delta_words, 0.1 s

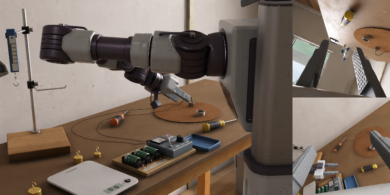R 366 117 1473, -68 35 64, 73 35 59, 104. L 120 423 1430, 68 58 46, -66 21 72, 45. Camera 573, -1 28 96, 100 2 0

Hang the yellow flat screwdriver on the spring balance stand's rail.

R right 0 tipaway 0 L right 39 down 29 away 30 tipnear 1 cw 3 tipleft 7
